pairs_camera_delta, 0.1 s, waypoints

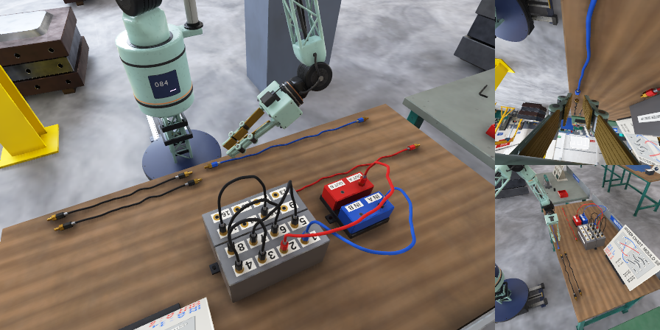R -49 -60 951, -74 63 23, 38 67 -64, 29. Base. Camera 721, -3 -68 -73

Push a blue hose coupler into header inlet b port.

position x=-1 y=+2 z=+1 rotation rx=+0.4 ry=+1.1 rz=-0.1 | base forward=+0 left=+0 turn_left=+0.0
